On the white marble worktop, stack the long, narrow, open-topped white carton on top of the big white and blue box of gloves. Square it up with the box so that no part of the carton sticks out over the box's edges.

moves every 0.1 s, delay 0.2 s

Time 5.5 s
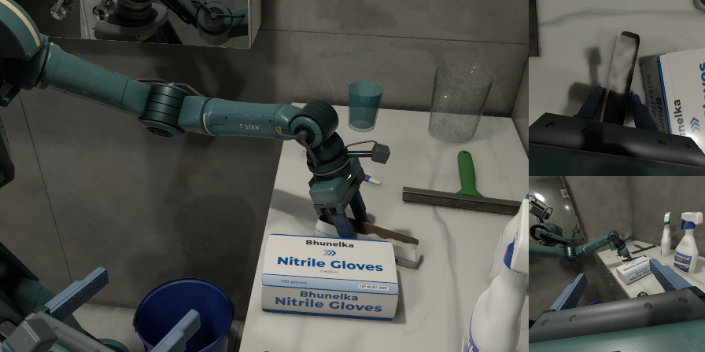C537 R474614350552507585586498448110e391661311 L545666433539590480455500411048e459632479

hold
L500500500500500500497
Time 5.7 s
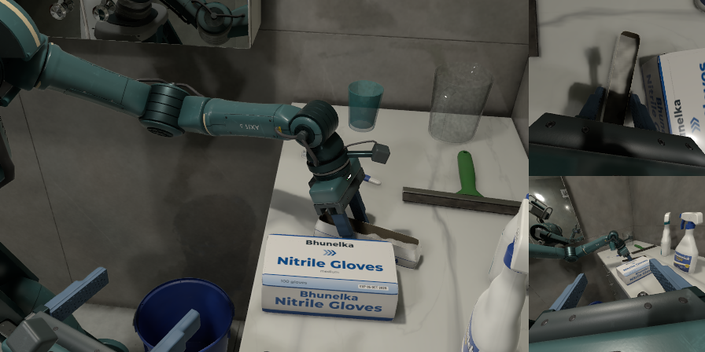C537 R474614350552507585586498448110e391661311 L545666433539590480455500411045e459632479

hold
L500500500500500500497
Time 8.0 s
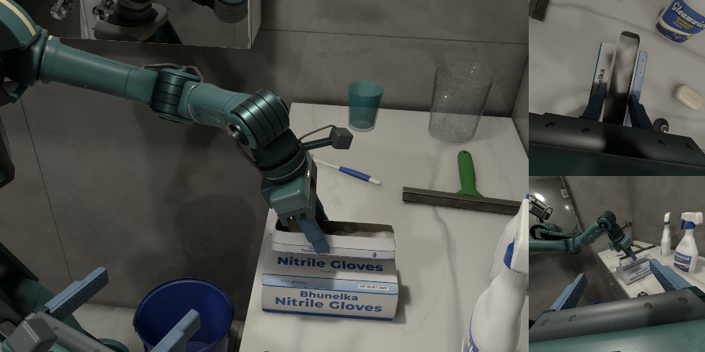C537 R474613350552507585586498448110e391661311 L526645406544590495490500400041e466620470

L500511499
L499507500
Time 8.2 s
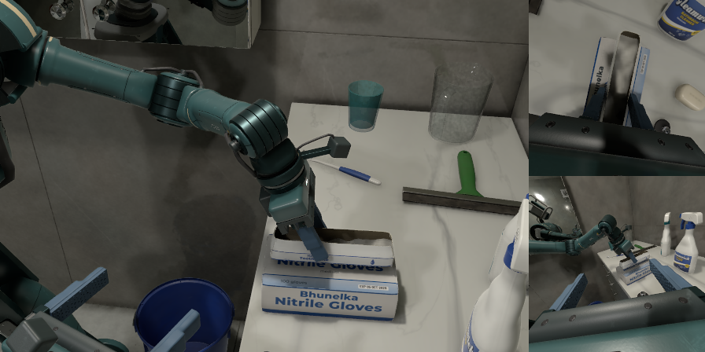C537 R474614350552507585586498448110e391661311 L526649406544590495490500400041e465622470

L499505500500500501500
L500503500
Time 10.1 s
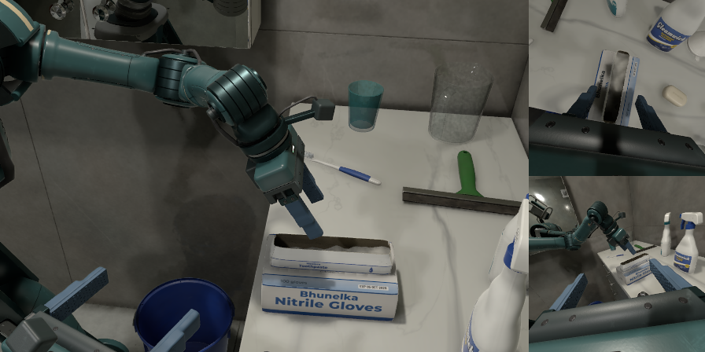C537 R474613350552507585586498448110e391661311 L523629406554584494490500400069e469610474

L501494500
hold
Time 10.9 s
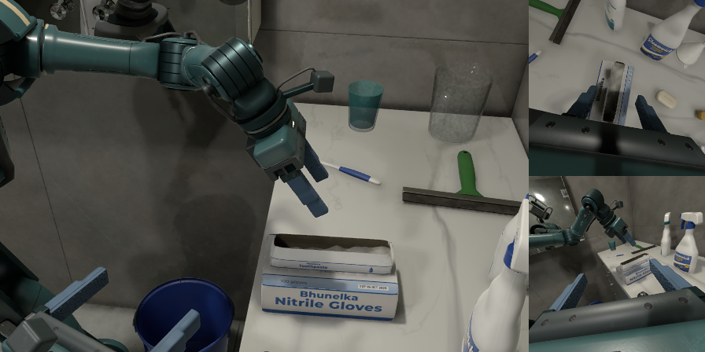C537 R474614350552507585586498448110e391661311 L524624406555583494490499400069e469607475

hold
hold
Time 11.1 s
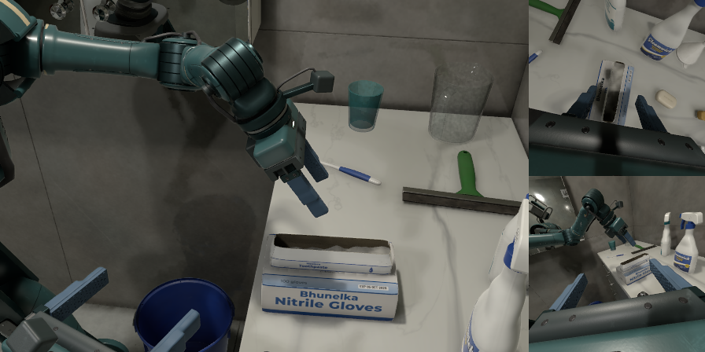C537 R474614350552507585586498448110e391661311 L524624406555583494490499400069e469607475

hold
hold
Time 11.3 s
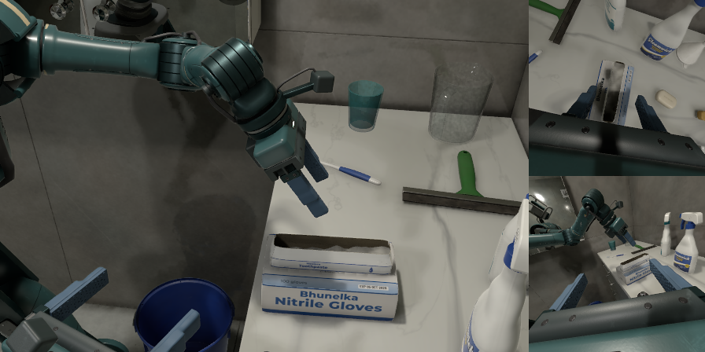C537 R474614350552507585586498448110e391661311 L524624406555583494490499400069e469607475

done
